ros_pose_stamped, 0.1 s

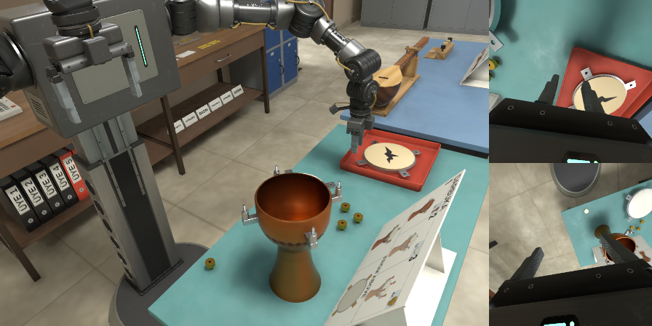R 360 -143 545, 0 0 -100, 0 100 0, 110. L 485 589 115, 0 1 -100, -18 98 1, 44. Base. Camera 939 -372 780, -60 56 -57, 73 68 -10
right_pose: {position: {x: 0.3602, y: -0.1430, z: 0.5449}, orientation: {x: 0.000, y: 1.000, z: 0.001, w: 0.000}}
right_gripper: {position: 0.1100}
left_pose: {position: {x: 0.4851, y: 0.5893, z: 0.1151}, orientation: {x: -0.093, y: 0.996, z: 0.005, w: 0.001}}
left_gripper: {position: 0.0437}
base: {forward: 0.0000, left: 0.0000, turn_left: 0.000}

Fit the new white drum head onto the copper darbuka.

right_pose: {position: {x: 0.3599, y: -0.1427, z: 0.5452}, orientation: {x: 0.000, y: 1.000, z: 0.001, w: 0.001}}
left_pose: {position: {x: 0.4853, y: 0.5590, z: 0.1152}, orientation: {x: 0.123, y: 0.992, z: 0.001, w: 0.000}}
base: {forward: 0.0000, left: 0.0000, turn_left: 0.001}
